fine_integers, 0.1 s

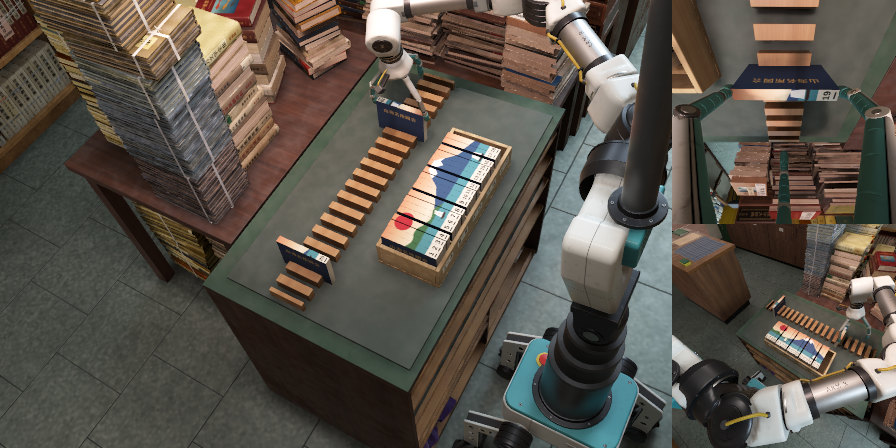R 653 -383 128, 0 -30 -95, 87 -48 15, 153, tips 0 -86 200, 75 47 200, -65 38 203. Base. Camera -18 717 1397, 40 -42 -81, -84 -52 -15
65316,-38300,12821,24865,14364,-2191,15349,0,-8615,19987,7459,4680,19969,-6498,3791,20279,0,0,0

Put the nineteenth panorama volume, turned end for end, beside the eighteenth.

64936,-38222,18362,25141,13947,-2265,13849,0,-7753,20155,6559,3380,20269,-6409,3764,20288,7,-14,1
